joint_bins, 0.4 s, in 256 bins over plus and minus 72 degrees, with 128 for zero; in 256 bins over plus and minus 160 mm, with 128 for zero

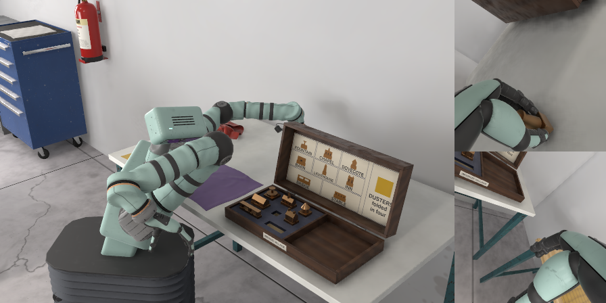R joints 152 21 64 139 6 140 -7, 258 -388 186, 0 0 -100, 100 0 0, 81, tips 13 -10 103, 18 89 104, 3 90 105. L joints 101 89 -85 66 159 -78 -39, 625 440 21, 0 0 -100, -61 80 0, 20, tips 13 -23 105, 17 -55 105, 3 -56 105. Torso joints 89. Base. Camera 520 -1407 953, -10 90 -43, 99 10 -3

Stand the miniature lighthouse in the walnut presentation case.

128 128 128 128 128 128 128 255 128 128 128 128 128 128 128 128 128 134 131 130 130 126 122 137 17 128 128 128 128 128 128 128 128 128 128 128 128 128
